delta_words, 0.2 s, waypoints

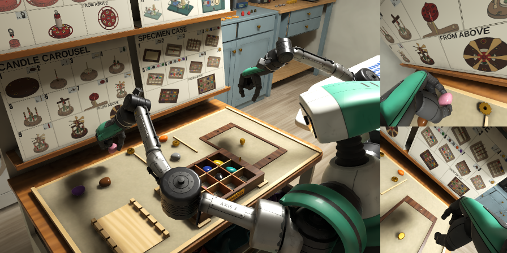R 219 525 1132, -2 100 0, -72 -2 69, 19, tips 15 23 124, 15 71 125, 6 43 74, -9 40 66, -21 39 59. L -254 628 942, 0 98 18, 100 1 -6, 12, tips 15 -27 124, 16 -64 126, 7 -44 70, -10 -40 62, -21 -39 56. Base. Camera 709, 0 50 87, 100 -1 0

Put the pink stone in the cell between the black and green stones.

R right 0 open 1t500500500i500500500m500500500r500500500l500500500 L right 41 up 25 near 18 tipnear 2 close 12t501489497i501512497m500500497r500500497l500499498
